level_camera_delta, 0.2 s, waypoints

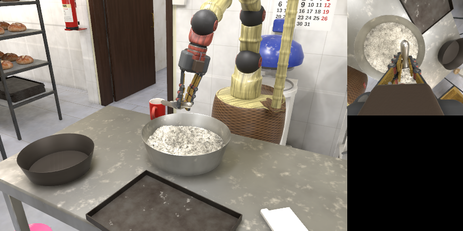R 32 381 915, -23 97 -8, -91 -25 -32, 18. Camera 1550, 0 42 91, 100 1 0

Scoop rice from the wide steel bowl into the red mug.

R488499550501500500482
